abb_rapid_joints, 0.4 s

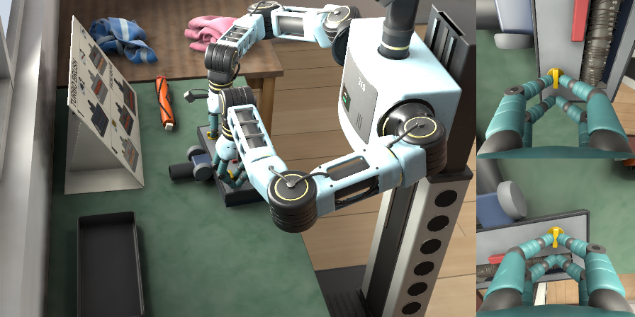R joints 59 57 -63 124 -103 99 -25, 391 -201 865, 0 0 -100, -5 -100 0, 2, tips 19 -9 129, 19 9 130, -19 5 128, -19 -5 128. L joints 76 17 -82 103 -102 96 -89, 389 -13 864, 0 0 -100, -99 -11 0, 6, tips 18 12 130, 19 -10 130, -19 -7 129, -19 7 129. Torso joints 632. Base. Camera 635 1158 1905, -16 -76 -63, -98 18 4
T_ROB_R: MoveAbsJ [59.1,57.0,-63.0,123.9,-103.4,99.4,-25.2], vmax, fine, tool0;
T_ROB_R: g_MoveTo 1.6;
T_ROB_R: Set_thumb [18.9,-9.1,129.3];
T_ROB_R: Set_index [18.6,8.7,129.6];
T_ROB_R: Set_middle [-18.6,5.0,128.3];
T_ROB_R: Set_ring [-18.6,-5.0,128.4];
T_ROB_L: MoveAbsJ [76.0,16.7,-82.4,103.2,-102.3,96.1,-88.8], vmax, fine, tool0;
T_ROB_L: g_MoveTo 6.4;
T_ROB_L: Set_thumb [18.5,12.4,130.4];
T_ROB_L: Set_index [18.6,-10.1,130.0];
T_ROB_L: Set_middle [-18.6,-6.6,129.3];
T_ROB_L: Set_ring [-18.6,6.7,129.2];
Set_torso [631.8];
Set_base [0.0,0.0,0.0];

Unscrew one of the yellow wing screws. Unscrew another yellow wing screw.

T_ROB_R: MoveAbsJ [61.3,59.7,-64.9,122.5,-102.1,97.5,-85.1], vmax, fine, tool0;
T_ROB_R: g_MoveTo 0.0;
T_ROB_R: Set_thumb [18.8,8.5,120.3];
T_ROB_R: Set_index [18.6,-19.8,112.0];
T_ROB_R: Set_middle [-18.6,-19.1,112.3];
T_ROB_R: Set_ring [-18.6,19.1,112.4];
T_ROB_L: MoveAbsJ [76.0,16.6,-82.6,103.2,-102.5,96.1,-88.7], vmax, fine, tool0;
T_ROB_L: g_MoveTo 0.0;
T_ROB_L: Set_thumb [18.5,7.4,128.7];
T_ROB_L: Set_index [18.6,-3.0,127.3];
T_ROB_L: Set_middle [-18.6,-2.7,127.6];
T_ROB_L: Set_ring [-18.6,3.2,127.5];
Set_base [-0.1,0.0,0.0];
